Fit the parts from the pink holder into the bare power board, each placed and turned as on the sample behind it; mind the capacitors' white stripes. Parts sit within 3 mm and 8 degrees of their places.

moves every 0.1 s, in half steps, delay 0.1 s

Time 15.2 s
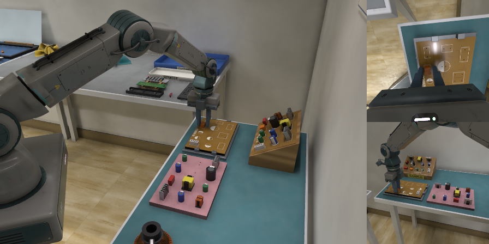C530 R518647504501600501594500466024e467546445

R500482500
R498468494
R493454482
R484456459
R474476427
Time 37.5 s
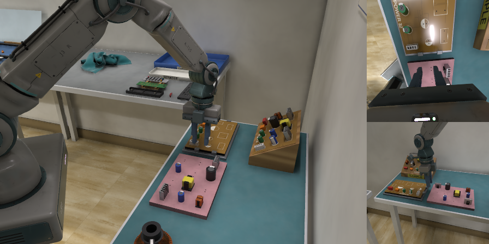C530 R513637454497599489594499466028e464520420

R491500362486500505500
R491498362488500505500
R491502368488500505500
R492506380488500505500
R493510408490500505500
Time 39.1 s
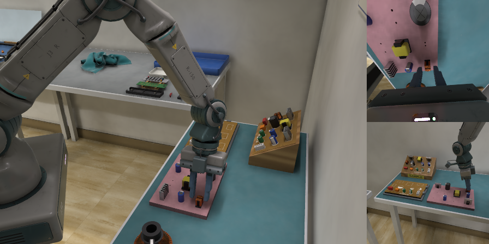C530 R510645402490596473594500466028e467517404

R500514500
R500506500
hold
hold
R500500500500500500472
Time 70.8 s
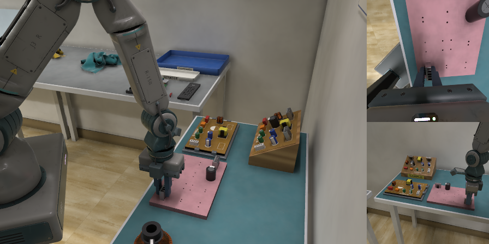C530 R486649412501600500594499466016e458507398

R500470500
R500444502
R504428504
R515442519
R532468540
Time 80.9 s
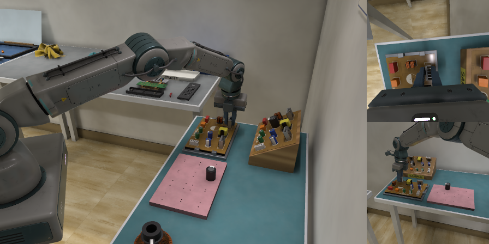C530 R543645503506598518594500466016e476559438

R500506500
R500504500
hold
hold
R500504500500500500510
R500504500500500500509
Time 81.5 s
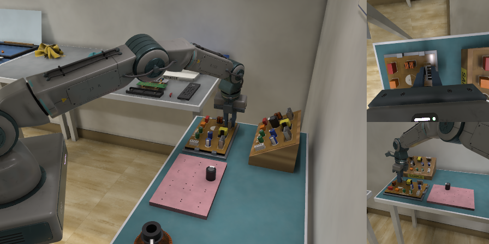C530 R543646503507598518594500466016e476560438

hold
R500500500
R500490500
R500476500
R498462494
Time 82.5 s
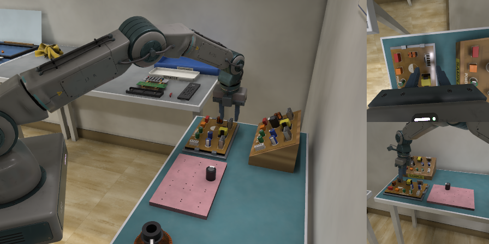C530 R541637495506598516594500466042e475546432

R457500366490500505500
R455500364488500505500
R455500364490500505500
R453500364490500505500
R455504370490500505500
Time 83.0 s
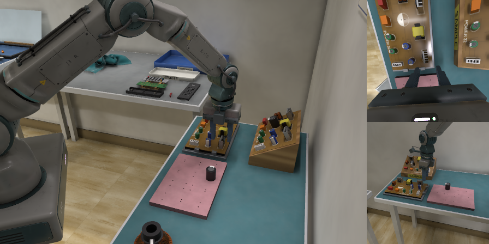C530 R529637459504600508594499466042e471525413

R460510382490500505500
R469514405492500504500
R481514443494500504500
R491510474
hold
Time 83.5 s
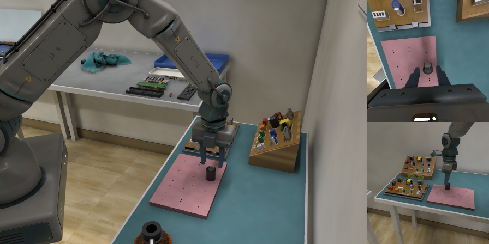C530 R520639431501600501594500466042e467517402

hold
hold
hold
R500514500
R500526500
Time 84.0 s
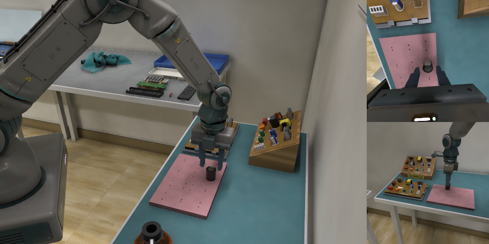C530 R520640430500600500594500466042e467517402

R500532500
R500530500
R500520500
R500512498
hold
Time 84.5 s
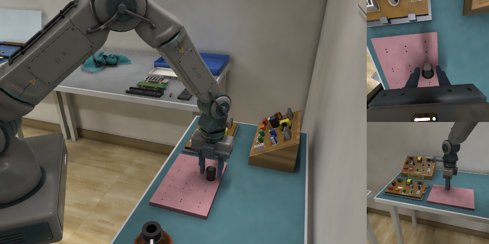C530 R520647430500600500594500466042e470521403

hold
R500500500500500500460
R500500500500500500460
R500500500500500500466
hold
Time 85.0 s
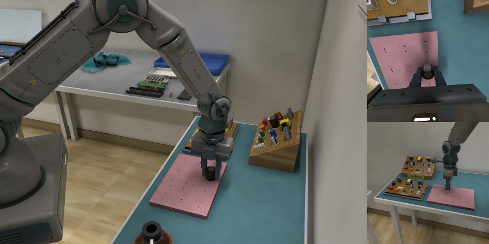C530 R520648430500600500594500466029e471521403

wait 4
R500486500
R500470504500498500500
R503444514500490500500
R506428532500480500500
R509440564500458500500
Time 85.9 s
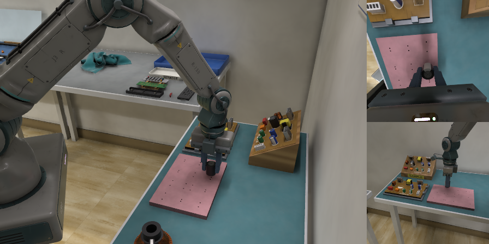C530 R520641431500600500595500469028e468518402

R513466595500438500500
R516488617500426500500
R516498623500422500500
R516500625500420500500
R519500627502418500500
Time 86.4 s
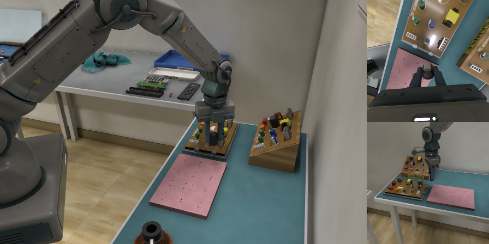C530 R523632457500600500597500526028e470522410

R517502627502418498500
R516502623502420498500
R516506615500428500500
R513512597500438500500
R509512564502458498500
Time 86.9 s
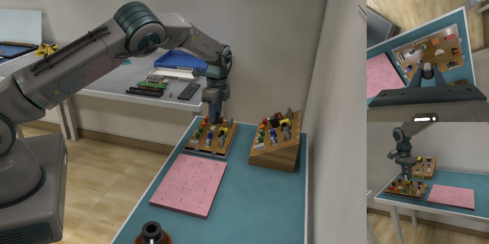C530 R528633491500600500553500585028e476542427

R506508532502478498500
R503502512
hold
R500500500500500500500
hold
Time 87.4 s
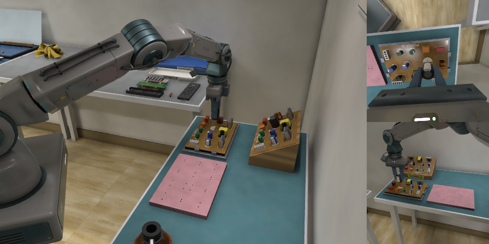C530 R529635500500600500534500594028e475551434

R500502500
R500516500
R500532500
R500540500
R500538500
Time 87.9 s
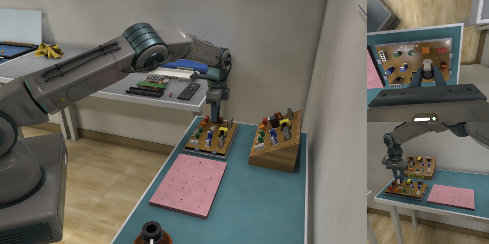C530 R529639500500600500534500594028e476553435

R498530500
R500518500
R500510498
R500508500
hold
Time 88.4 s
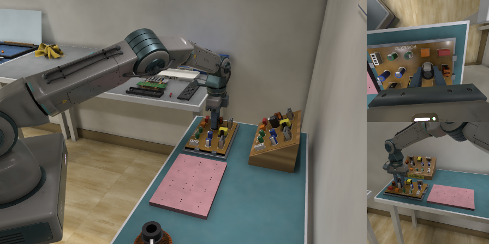C530 R529646500500600500534500594028e477557436

hold
R500502500500500500510
hold
hold
hold
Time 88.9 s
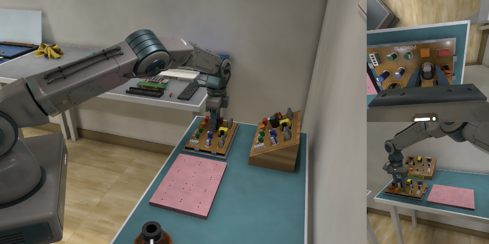C530 R529646500500600500534500594038e477557436

R500490498
R500474500
R494444502500500500540
R482408507500500500540
R459390514500500500521
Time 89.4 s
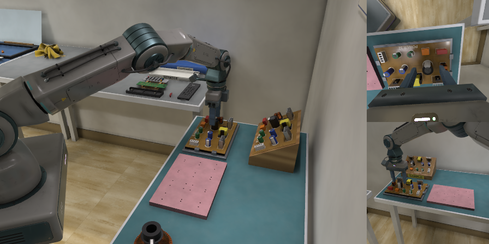C530 R528637501500600500534500594074e476553435

R429392526
R425422528
R447462519
R474492509
hold
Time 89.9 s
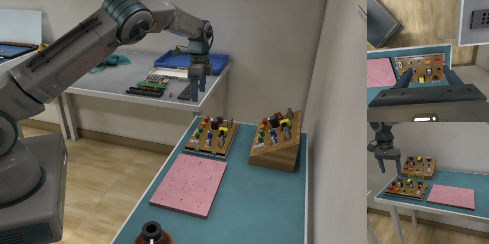C530 R513617506501600500534500594080e468535434

R498500500
hold
hold
hold
hold
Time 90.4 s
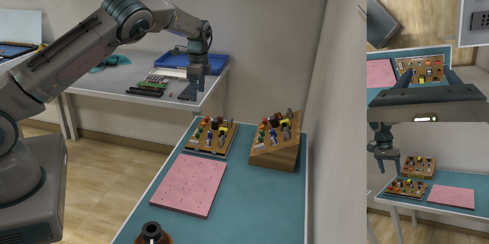C530 R512617506500600500534500594080e468535434

hold
hold
hold
hold
hold
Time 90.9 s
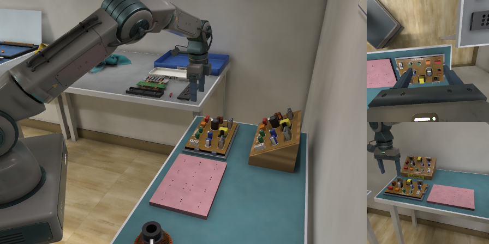C530 R512617506500600500534500594080e468535434

done
